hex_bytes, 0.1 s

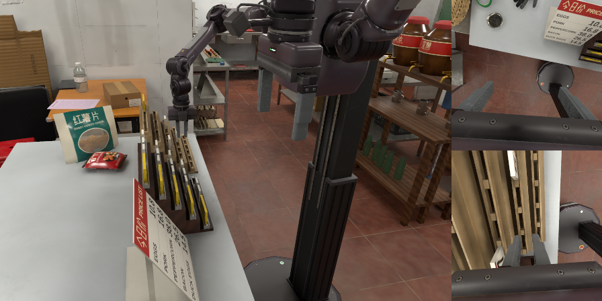R -165 593 1291, 0 100 -1, 97 0 23, 19. L 94 196 504, 0 100 0, -34 0 94, 110. Base. Camera 743, 2 46 89, 100 -3 0

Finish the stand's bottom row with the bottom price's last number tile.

9387E77F0800800800D41800800800800800800000800800800
